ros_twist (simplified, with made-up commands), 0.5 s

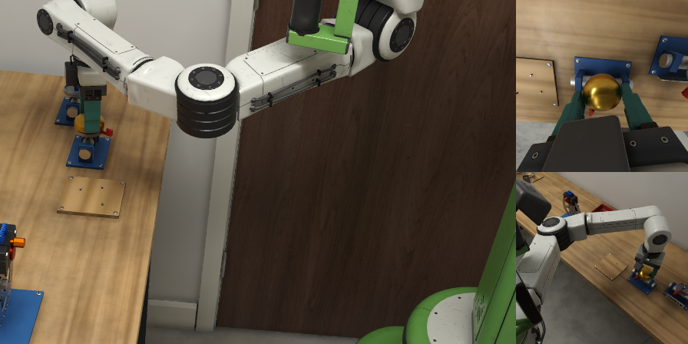R 834 81 83, 0 0 -100, 46 -89 0, 57. Camera 340 1433 936, 9 -83 -55, -97 -19 12

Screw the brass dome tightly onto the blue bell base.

twist: {linear: {x: -0.001, y: 0.000, z: 0.000}, angular: {x: 0.00, y: 0.00, z: -2.09}}
gripper: {position: 0.049}
